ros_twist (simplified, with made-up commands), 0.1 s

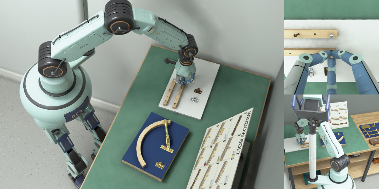R 344 421 38, 0 0 -100, 13 99 0, 1, tips 0 -9 146, 7 4 146, -7 4 146. Base. Camera 983 -470 1550, -40 39 -83, 72 70 -2

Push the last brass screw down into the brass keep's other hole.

twist: {linear: {x: 0.000, y: 0.000, z: 0.000}, angular: {x: 0.00, y: 0.00, z: 0.00}}
gripper: {position: 0.000}
thumb: {thumb_x: 0.000, thumb_y: 0.000, thumb_z: 0.000}
index: {index_x: 0.000, index_y: 0.000, index_z: 0.000}
middle: {middle_x: 0.000, middle_y: 0.000, middle_z: 0.000}
cmd_vel: {linear: {x: 0.000, y: 0.000}, angular: {z: 0.00}}
